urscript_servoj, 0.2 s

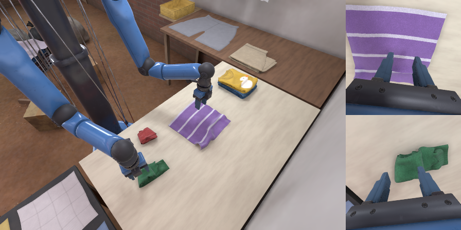R joints -14 16 84 4 -97 29, 526 -90 821, 2 8 -100, 26 96 8, 60. L joints 22 12 95 0 -108 -23, 475 378 856, 0 0 -100, 1 100 0, 42. Torso joints 701. Base. Camera 833 -165 1566, -46 42 -78, 70 72 -2
servoj([-0.2401, 0.2763, 1.4656, 0.0714, -1.7009, 0.5144]) # right
rq_move(92) # right
servoj([0.3915, 0.2140, 1.6660, 0.0040, -1.8828, -0.4026]) # left
rq_move(140) # left
set_torso([0.701])
set_base([0.000, 0.000, 0.0000])

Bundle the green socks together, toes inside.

servoj([-0.2086, 0.2496, 1.4526, 0.1116, -1.6308, 0.5288]) # right
rq_move(100) # right
set_base([0.000, 0.000, -0.0002])
